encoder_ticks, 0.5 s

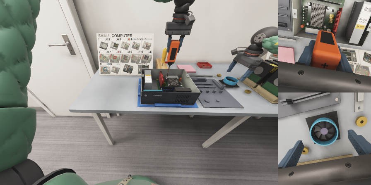R joints 102 69 -92 98 -85 98 -67, 752 -524 80, 0 0 -100, 99 12 0, 100. L joints 131 16 -112 97 128 -79 72, 697 -95 229, 0 0 -100, -6 100 0, 42. Torso joints 447. Base. Camera 145 8 393, 74 11 -67, 15 -99 -1
3209,2831,997,3167,1084,3161,1282,100,3543,2233,769,3148,3510,1154,2868,42,447,0,0,2048

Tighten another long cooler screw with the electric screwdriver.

3209,2831,997,3168,1083,3161,1282,100,3527,2160,791,3074,3522,1137,2840,32,448,0,0,2048
